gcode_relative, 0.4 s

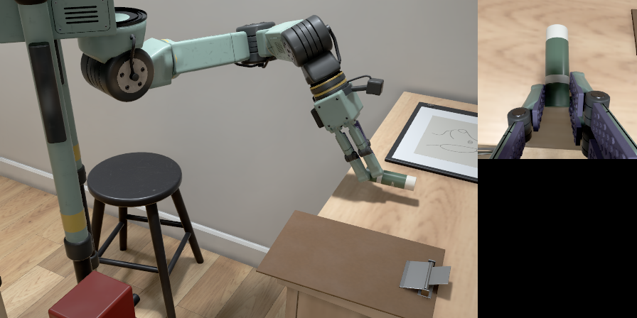R 624 -321 832, 37 -43 -82, -65 -75 10, 23. Camera 164 -1026 1300, 26 83 -49, 96 -29 1

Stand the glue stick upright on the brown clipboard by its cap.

G91 G1 X-15.7 Y-20.8 Z31.4 A-9.4 B17.1 C12.5 S0.3
